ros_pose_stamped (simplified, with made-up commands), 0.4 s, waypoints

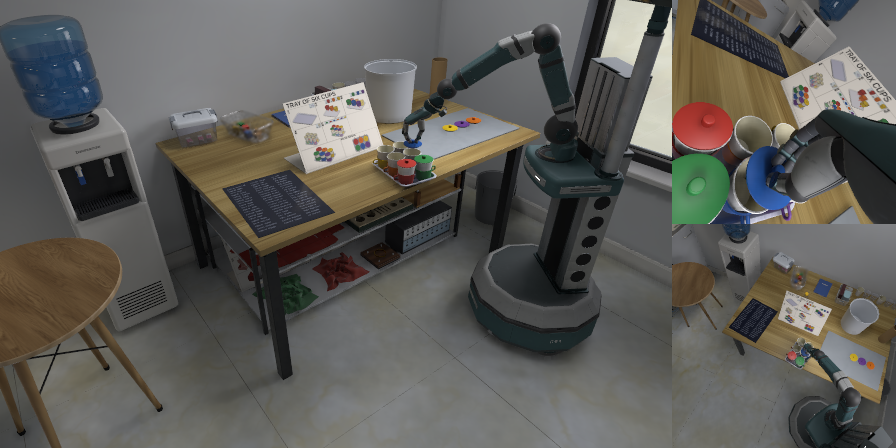R 589 -113 890, 0 0 -100, 97 -23 0, 8, tips 15 35 124, 21 58 125, 4 58 125. Base. Camera 919 1622 1678, 0 -83 -56, -100 3 -4
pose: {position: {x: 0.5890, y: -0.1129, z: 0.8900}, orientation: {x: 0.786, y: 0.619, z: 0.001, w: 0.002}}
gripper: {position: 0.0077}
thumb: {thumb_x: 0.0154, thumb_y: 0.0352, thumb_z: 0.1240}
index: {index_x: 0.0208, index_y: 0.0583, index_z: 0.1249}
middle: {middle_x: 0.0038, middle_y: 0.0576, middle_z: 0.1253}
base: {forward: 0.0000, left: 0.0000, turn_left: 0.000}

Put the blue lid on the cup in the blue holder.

pose: {position: {x: 0.5891, y: -0.1122, z: 0.8627}, orientation: {x: 0.786, y: 0.619, z: 0.001, w: 0.002}}
gripper: {position: 0.0000}
thumb: {thumb_x: 0.0162, thumb_y: 0.0454, thumb_z: 0.1208}
index: {index_x: 0.0209, index_y: 0.0528, index_z: 0.1230}
middle: {middle_x: 0.0041, middle_y: 0.0540, middle_z: 0.1240}
